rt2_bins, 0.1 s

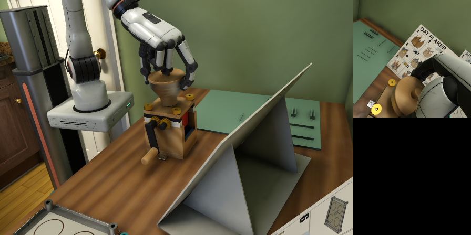R 538 -312 219, 1 6 -100, 99 -16 0, 89, tips 22 8 177, 34 118 178, 9 119 178, -14 61 79, -31 59 72. Base. Camera 763 -973 463, -26 85 -46, 96 27 -6

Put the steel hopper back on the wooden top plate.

0 128 130 128 124 128 130 116 128 128 128 128 128 128 128 128 128 128 128 128 128 128 128 128 128 128
